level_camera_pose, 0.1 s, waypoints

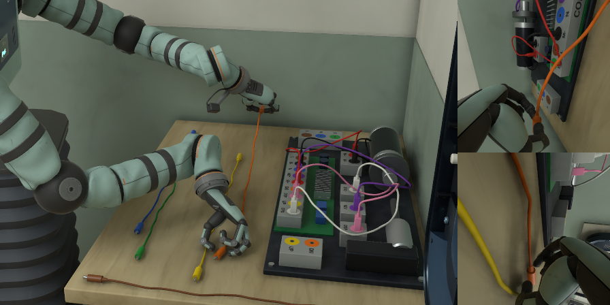R -11 640 1003, -30 72 -63, 90 0 -44, 15, tips 14 20 91, 14 59 92, 5 37 62. L 86 524 1449, 11 72 68, -99 0 16, 3, tips 15 -27 90, 17 -47 92, 5 -37 53. Base. Camera 1484, 0 40 92, 100 -1 0
R497660501470572437590500456015t500500500i500500500m500500500 L521631612511572568401500516003t500500500i500500500m500500500 B500500500

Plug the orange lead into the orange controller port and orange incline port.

R497661501470572438590500456015t500501500 L521631612511572568401500516000t501492497i500508495
